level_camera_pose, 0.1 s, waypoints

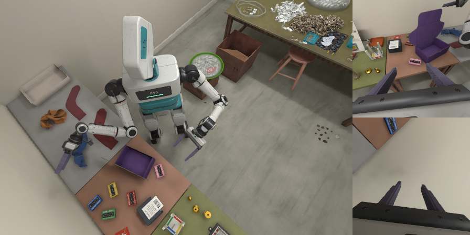R -731 972 159, -42 24 -88, 37 -84 -41, 70. L -48 1080 274, -65 59 -47, -63 -8 77, 103. Base. Camera 1280, -6 90 43, 100 7 0
R317743290458524412537416459070 L488770318435559453437492577103 B500500500

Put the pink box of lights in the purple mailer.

R317743290459523412570446453070 L478777313433562459444496583103 B500500499
